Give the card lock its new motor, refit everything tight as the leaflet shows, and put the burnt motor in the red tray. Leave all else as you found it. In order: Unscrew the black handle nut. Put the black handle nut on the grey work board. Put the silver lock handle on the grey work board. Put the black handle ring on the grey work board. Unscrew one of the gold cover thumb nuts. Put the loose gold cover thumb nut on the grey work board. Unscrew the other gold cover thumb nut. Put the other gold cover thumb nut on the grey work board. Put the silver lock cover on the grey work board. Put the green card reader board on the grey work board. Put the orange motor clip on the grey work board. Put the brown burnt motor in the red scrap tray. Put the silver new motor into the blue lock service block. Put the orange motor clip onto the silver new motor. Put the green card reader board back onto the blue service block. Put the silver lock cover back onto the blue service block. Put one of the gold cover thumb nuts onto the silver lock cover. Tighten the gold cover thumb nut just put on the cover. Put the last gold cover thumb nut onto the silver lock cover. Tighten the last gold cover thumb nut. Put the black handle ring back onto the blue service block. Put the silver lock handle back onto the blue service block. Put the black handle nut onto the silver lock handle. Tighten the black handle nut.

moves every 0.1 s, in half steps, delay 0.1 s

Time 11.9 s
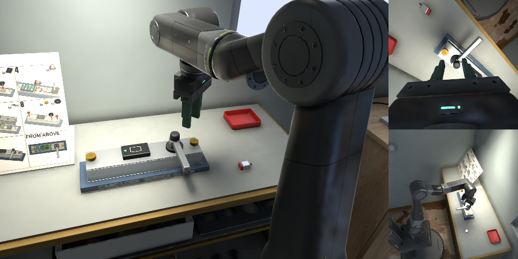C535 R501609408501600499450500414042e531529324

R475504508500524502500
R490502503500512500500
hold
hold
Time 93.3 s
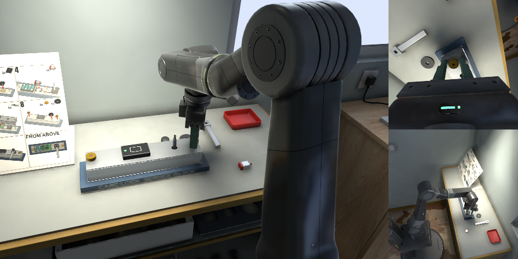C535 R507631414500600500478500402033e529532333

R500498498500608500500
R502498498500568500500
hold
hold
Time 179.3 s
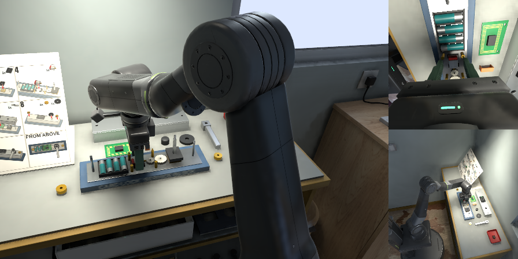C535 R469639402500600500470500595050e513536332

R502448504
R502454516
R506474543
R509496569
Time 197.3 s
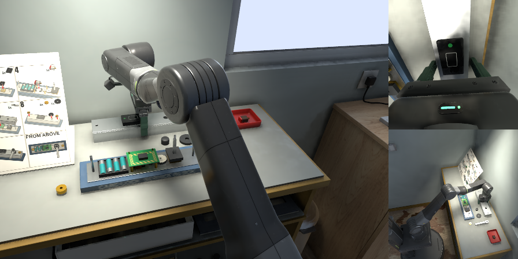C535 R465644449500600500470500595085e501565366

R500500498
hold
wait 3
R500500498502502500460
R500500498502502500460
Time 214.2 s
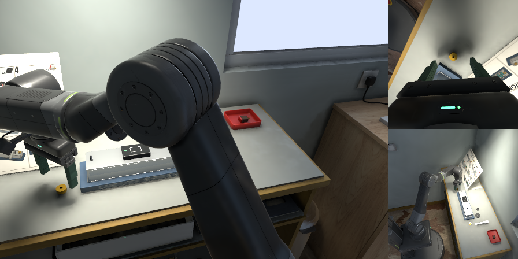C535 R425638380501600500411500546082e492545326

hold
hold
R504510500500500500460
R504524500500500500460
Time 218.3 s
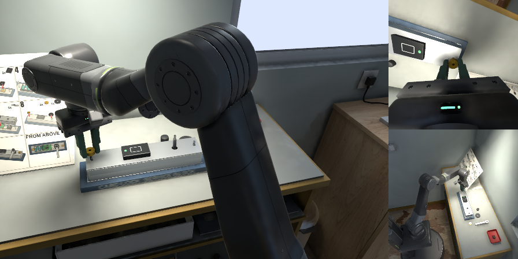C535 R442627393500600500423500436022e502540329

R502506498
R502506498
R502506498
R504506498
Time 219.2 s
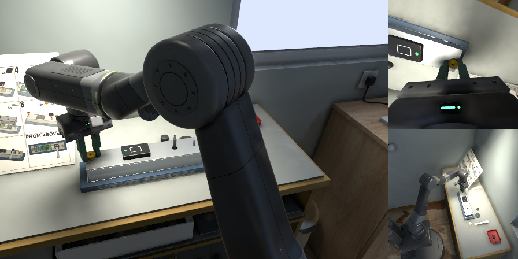C535 R442631393500600500423500436022e501541330

hold
R502498498500548500500
R502498498500598500500
R502498498500616500500
R502498498500616500500
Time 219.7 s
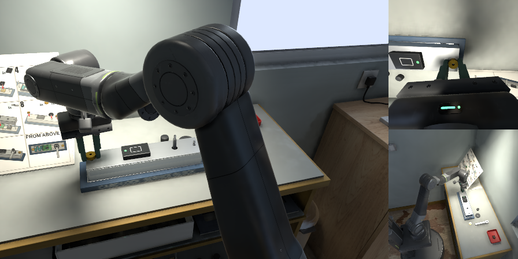C535 R442631393500600500405500468022e501541330

R502498498500616500500
R502498498500616500500
R502498498500616500500
R502498498500616500500
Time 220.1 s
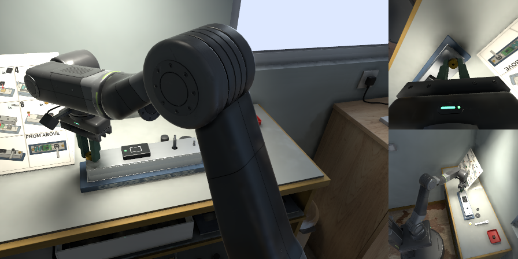C535 R442631393500600500416500554022e501540329

R502498498500616500500
R502498498500616500500
R502498498500618500500
R502498498500618500500
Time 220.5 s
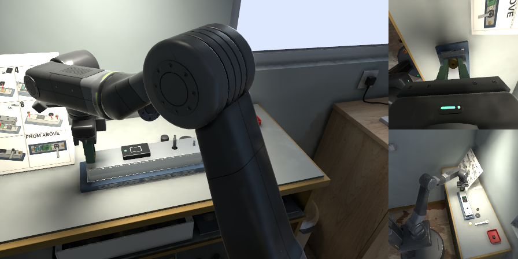C535 R442631393500600500488500599022e501540329

R502498498500616500500
R502498498500616500500
R502498498500616500500
R502498498500616500500
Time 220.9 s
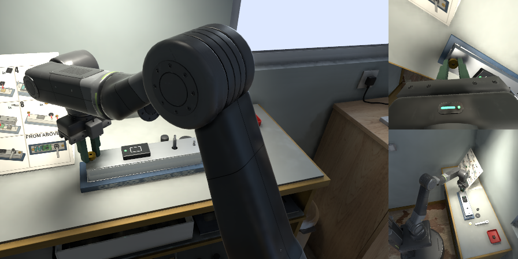C535 R442631393500600500570500571022e501541329

R502498498500616500500
R502498498500616500500
R502498498500616500500
R502498498500618500500
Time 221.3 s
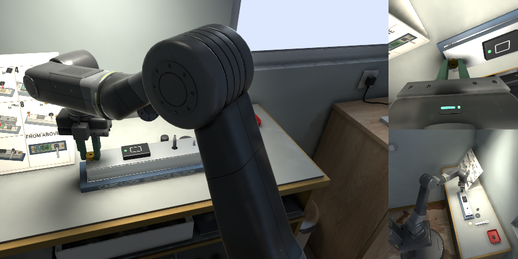C535 R442631393501600500598499480022e501541330

R502498498500618500500
R502498498500616500500
R502498498500616500500
R502498498500616500500
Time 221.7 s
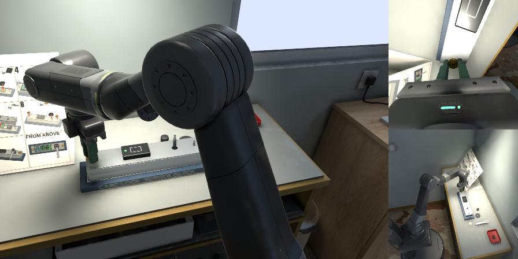C535 R442631393500600500555499416022e501541330

R502498498500616500500
R502498498500608500500
R502498498500568500500
hold
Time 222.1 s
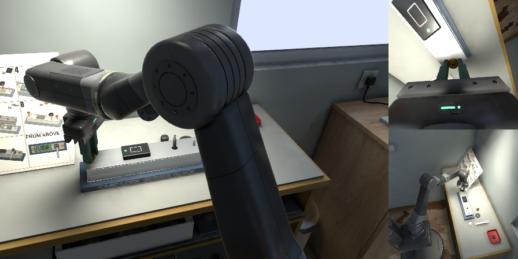C535 R442631393500600499466500406022e501541330

hold
R502498498500500500500
hold
R502498498500500500511
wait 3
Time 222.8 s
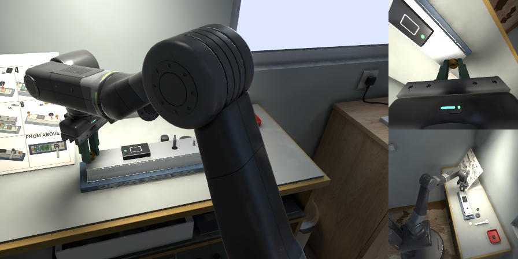C535 R442631393500600500462500407022e501541330

R502498498500492500500
R502498498500452500500
R504498498500408500500
R504498498500388500500
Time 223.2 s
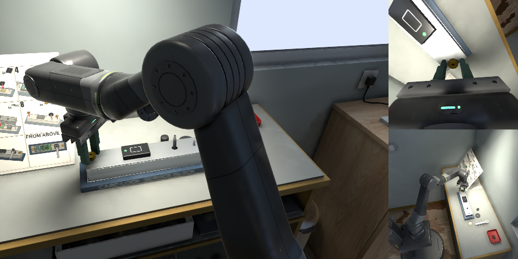C535 R442631393501600499487500401033e501541330

R502498498500384502500
R502498498500382502500
R502498500500382500500
R502498500500384500500
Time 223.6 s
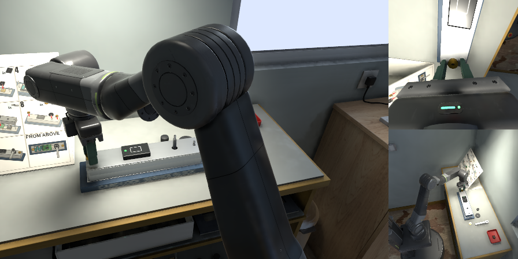C535 R442631393500600500560500420033e501541330

R502498498500384500500
R504498498500384500500
R502498498500384500500
R502498498500384500500
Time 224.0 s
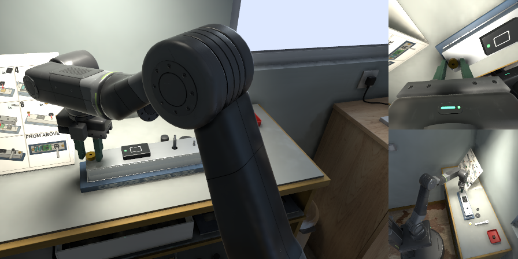C535 R442631393500600500600500497033e501541330

R502498498500384500500
R502498498500384502500
R502498498500384502500
R504498498500384500500
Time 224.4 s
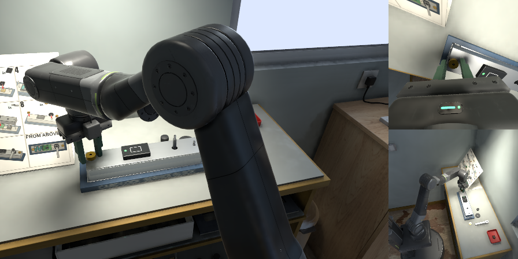C535 R442631393500600500557500582033e501540329

R504498498500384500500
R502498500500382500500
R502498500502382500500
R502498498502384500500
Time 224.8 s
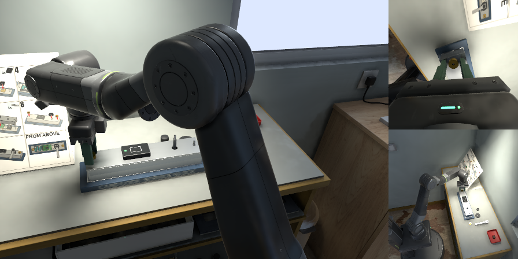C535 R442631393500600499482500598033e501541330

R502498498500384500500
R502498498500384500500
R502498498500384500500
R502498498500384500500
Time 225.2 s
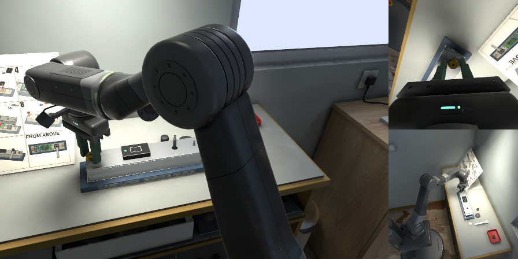C535 R442631393500600500412500548033e501541330

R502498498500384500500
R502498498500384502500
R502498498500392502500
R504498500500432500500
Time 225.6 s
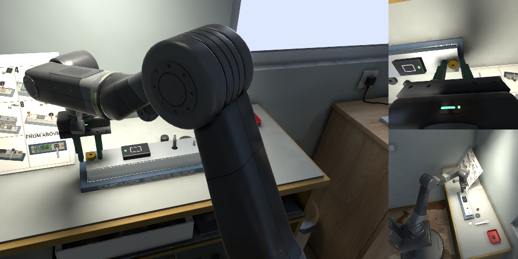C535 R442631393500600500408500462033e501541330

hold
hold
hold
R502496498500500502467
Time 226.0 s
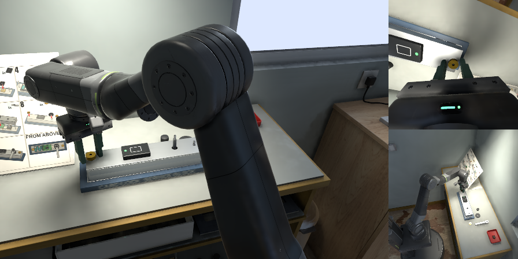C535 R442631393500600500423500436033e501541330

hold
R502498498
hold
hold
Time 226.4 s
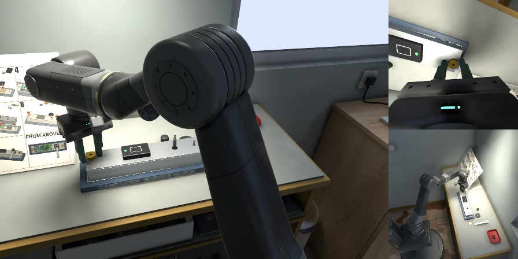C535 R442631393500600499423499436024e501541330

hold
R502498498500526500500
R502498498500574500500
R502498498500606500500
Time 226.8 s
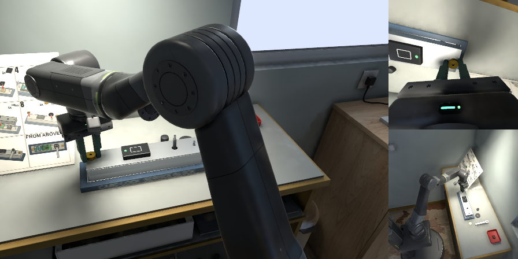C535 R442631393500600499414499449024e501541330

R502498498500616498500
R502498498500616498500
R502498498500616500500
R502498498500616500500
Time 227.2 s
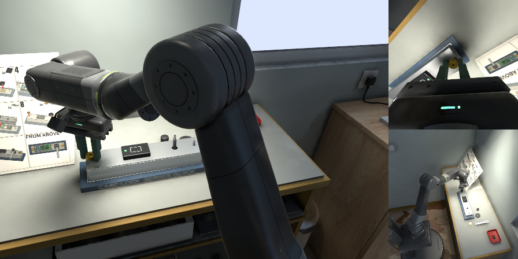C535 R442631393500600500406500534024e501541330

R502498498500616500500
R502498498500616500500
R502498498500618500500
R502498498500618500500
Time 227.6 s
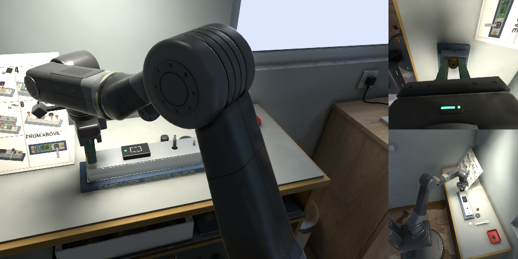C535 R442631393500600500478500598024e501540329

R502498498500616500500
R502498498498616500500
R502498498498616500500
R502498498500616500500
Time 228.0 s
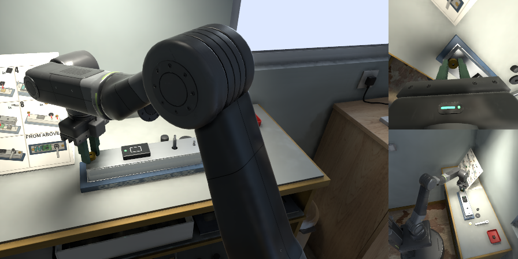C535 R442631393500600500553500585024e501541329

R502498498500616500500
R502498498500616500500
R502498498500618500500
R502498498500618500500
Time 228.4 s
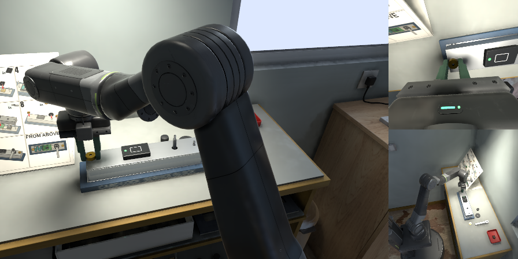C535 R442631393501600500599499513024e501541330

R502498498500616500500
R502498498500616500500
R502498498500616500500
R502498498500616500500
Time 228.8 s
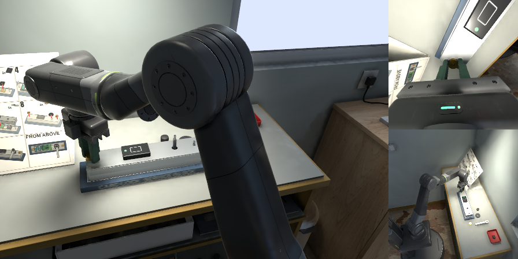C535 R442631393500600500572499431024e501541330

R502498498500616500500
R502498498500616500500
R502498498500618500500
R502498498500590500500
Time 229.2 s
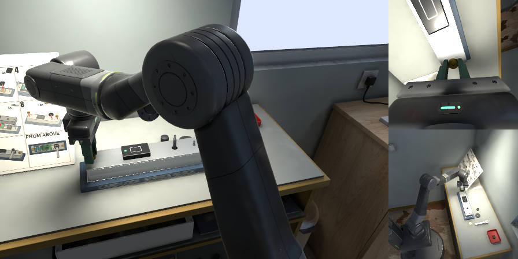C535 R442631393500600500491500400024e501541330

R502498498500542500500
hold
hold
R502498498500500500510
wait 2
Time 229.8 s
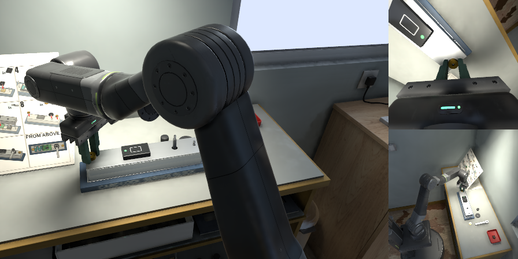C535 R442631393500600500462500408024e501541330

hold
hold
hold
R502498498500492500500
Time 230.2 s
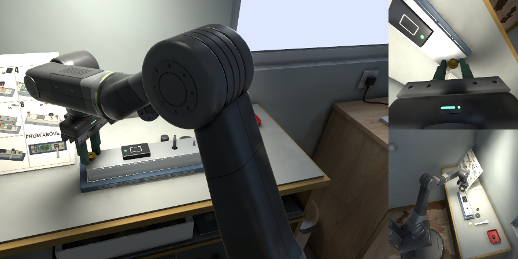C535 R442631393500600500462500407034e501541330

R502498498500450500500
R502498498500406500500
R502498498500388500500
R504498498500384500500
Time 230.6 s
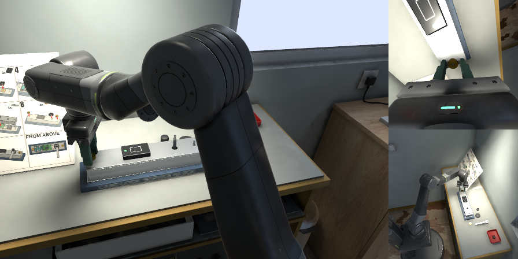C535 R442631393501600500509500400034e501541330

R504498500500384502500
R502498500500384502500
R502498498500384500500
R502498498500384500500
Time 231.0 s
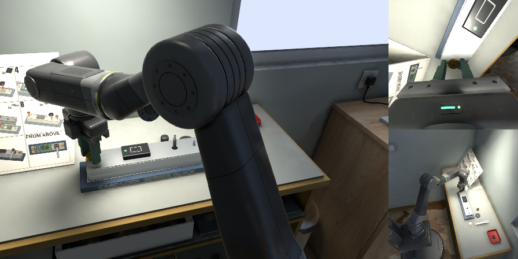C535 R442631393500600500583500445034e501541330

R502498498500384500500
R502498498500384500500
R502498498500384500500
R504498498500384500500
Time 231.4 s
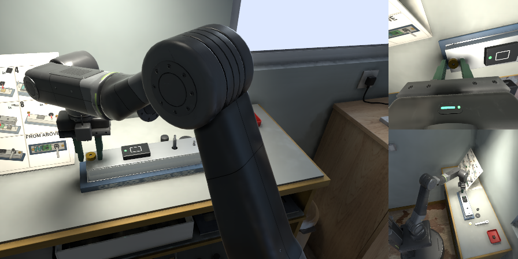C535 R442631393500600500595500530034e501541330

R504498498500384500500
R502498498500382500500
R502498500500382500500
R502498500500384500500
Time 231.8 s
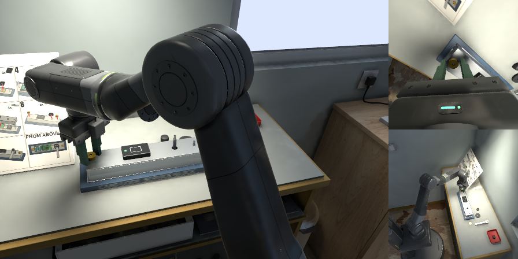C535 R442631393500600500536500593034e501541330

R502498498500384500500
R502498498500384502500
R502498498500384502500
R504496498500384500500
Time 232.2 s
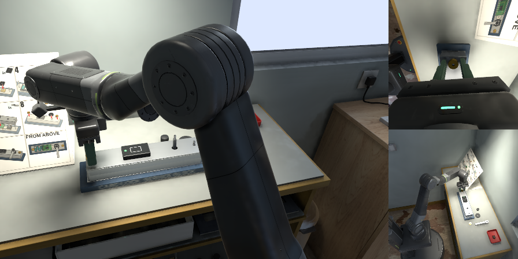C535 R442631393500600500451500587034e501541330

R502498498502384500500
R502498498502384500500
R502498498500384500500
R502498498500384500500
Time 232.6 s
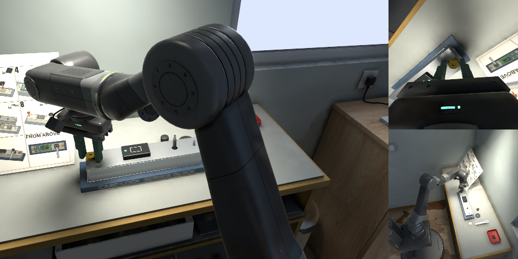C535 R442631393500600500400500505034e501541330

R502498498500384500500
R502498498500392500500
R502498500500432500500
hold
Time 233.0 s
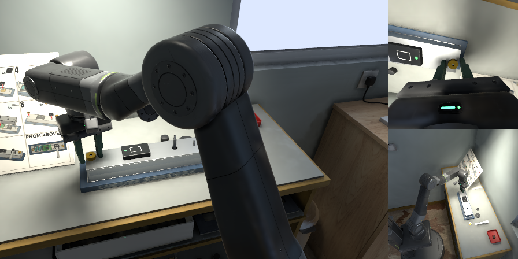C535 R442631393500600500420500440034e501541330

hold
R504498498500500502500
hold
hold
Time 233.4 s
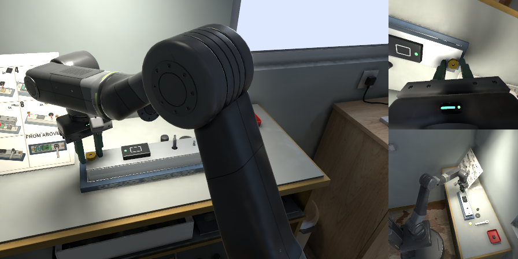C535 R442631393500600500423500436034e501541330

R502498498500500500466
hold
hold
hold
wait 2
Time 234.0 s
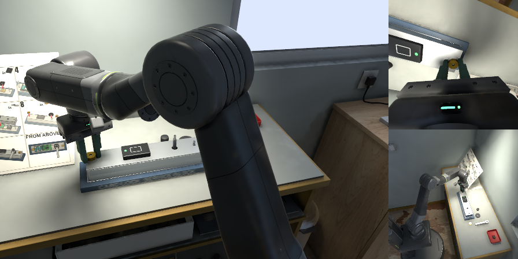C535 R442631393500600500423500436023e501541330

R502498498500508500500
R502498498500550500500
R502498498500594500500
R502498498500612500500
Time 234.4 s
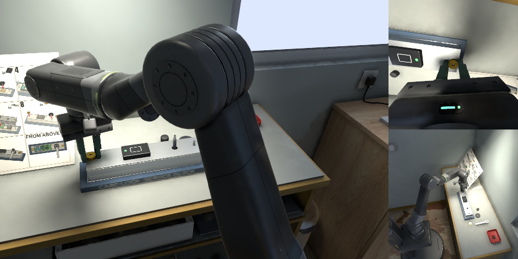C535 R442631393500600500409500458023e501541330

R502498498500616500500
R502498498500616500500
R502498498500616500500
R502498498500616500500
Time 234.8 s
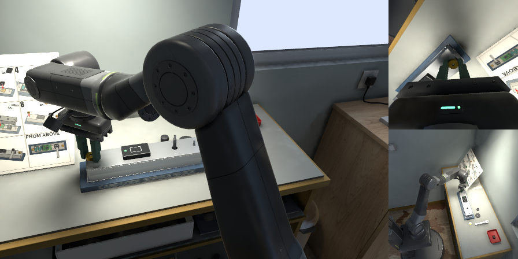C535 R442631393500600500410500544023e501541330

R502498498500616500500
R504498498500618500500
R504498498500618500500
R504498498500616500500
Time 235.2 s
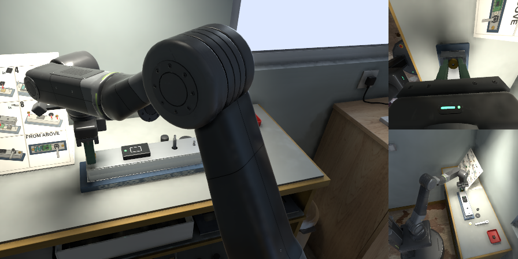C535 R442631393500600500478500598023e501541329

R504498498500616500500
R502498498500616500500
R502498498500616500500
R502498498500616500500
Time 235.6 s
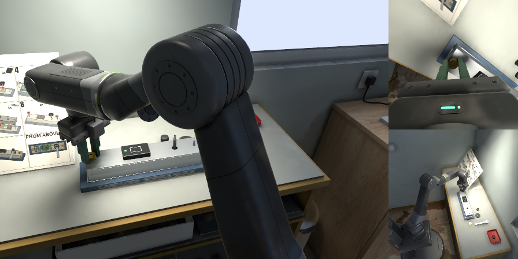C535 R442631393500600500562500579023e501541330

R502498498500618500500
R502498498500618500500
R502498498500616500500
R502498498500616500500
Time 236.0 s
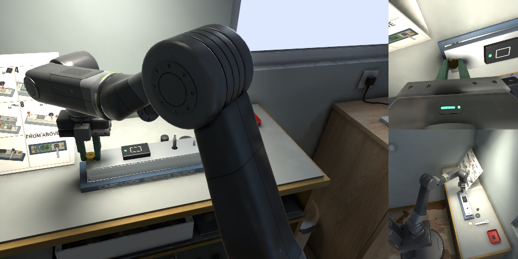C535 R442631393500600500599500490023e501541330

R502498498500616500500
R502498498500616500500
R502498498500616500500
R502498498500616500500
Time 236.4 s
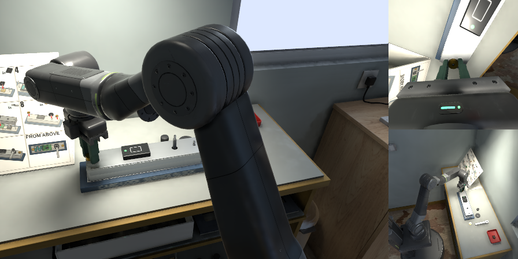C535 R442631393500600500564500423023e501541330

R502498498500618500500
R502498498500618500500
R502498498500608500500
R502498498500566500500
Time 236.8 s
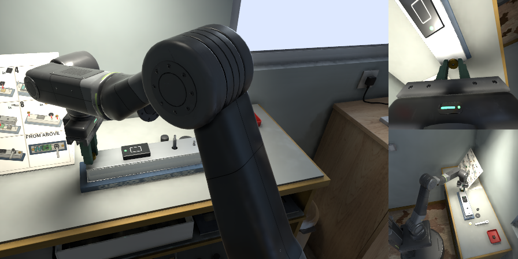C535 R442632393500600500481500402023e501541330

R502498498500524500500
hold
hold
R502498498500498500510
hold
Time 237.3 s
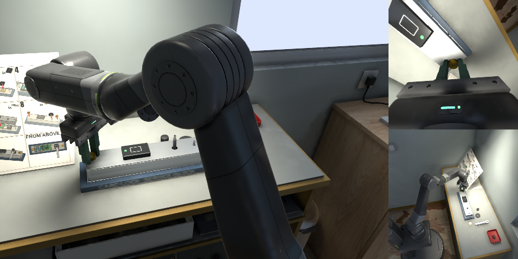C535 R442632393500600500462500408023e501541330

hold
hold
hold
hold
